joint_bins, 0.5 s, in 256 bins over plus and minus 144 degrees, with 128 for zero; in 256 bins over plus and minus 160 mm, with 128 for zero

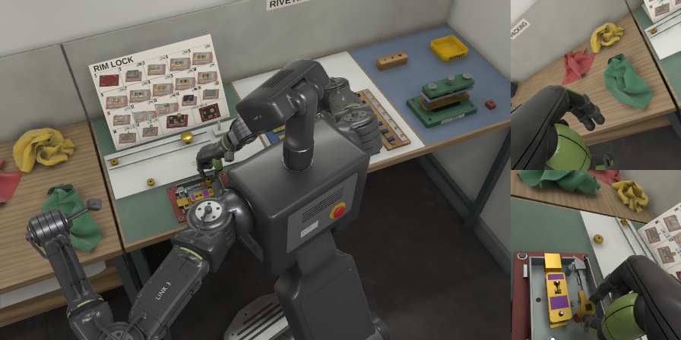R joints 62 34 -89 111 40 -49 53, 416 16 880, -8 18 -98, 78 62 5, 6, tips 15 31 124, 16 59 126, 6 45 63, -10 43 56, -22 42 51. L joints 87 118 -74 123 95 -63 6, 300 484 1100, 0 -1 -100, -100 0 0, 36, tips 15 -21 125, 24 -72 126, 6 -72 126, -10 -40 66, -22 -39 60. Torso joints 470. Base. Camera -542 517 2169, 53 -38 -76, -60 -80 -2

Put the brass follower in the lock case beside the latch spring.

126 127 128 126 126 130 128 0 128 128 128 128 128 128 128 128 128 128 128 128 128 128 128 128 128 128 128 128 128 128 97 128 128 128 128 128 128 128 128 128 128 128 128 128 128 128 128 128 128 128
